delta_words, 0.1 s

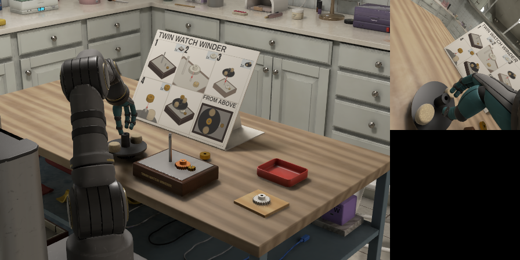R -191 644 1643, 0 100 2, 40 -2 91, 31, tips 12 17 105, 20 61 105, 6 61 106. Base. Camera 732, 0 37 93, 100 0 0

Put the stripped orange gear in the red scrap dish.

R right 7 up 23 near 52 tipaway 8 ccw 1 tipright 1t500500500i500500500m500500500 B500500500
